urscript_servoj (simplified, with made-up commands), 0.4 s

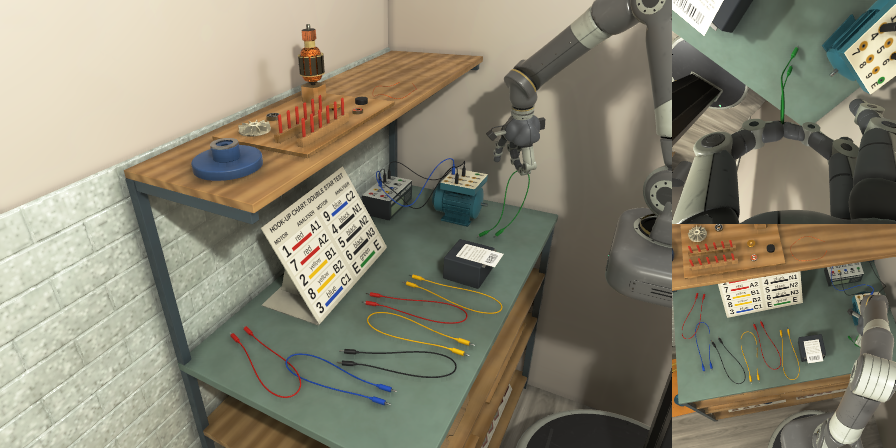R joints 29 14 -1 117 -26 54 16, 449 -270 262, -3 -16 -99, 62 -78 11, 0, tips 0 -12 158, 30 94 176, 0 6 161, -30 94 176. Torso joints 849. Base. Camera 160 1200 910, 47 -73 -49, -86 -51 -6
servoj([0.5047, 0.2415, -0.0120, 2.0382, -0.4612, 0.9497, 0.2742])
rq_move(255)
set_thumb([0.000, -0.012, 0.158])
set_index([0.030, 0.094, 0.176])
set_middle([0.000, 0.006, 0.161])
set_ring([-0.030, 0.094, 0.176])
set_torso([0.849])
set_base([0.000, 0.000, 0.0000])

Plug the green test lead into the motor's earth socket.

servoj([0.5223, 0.1833, 0.0933, 1.9385, -0.4956, 1.1617, -0.4132])
set_thumb([0.000, 0.004, 0.147])
set_middle([0.000, -0.020, 0.140])
set_ring([-0.030, 0.094, 0.177])
set_base([0.000, 0.000, 0.0003])
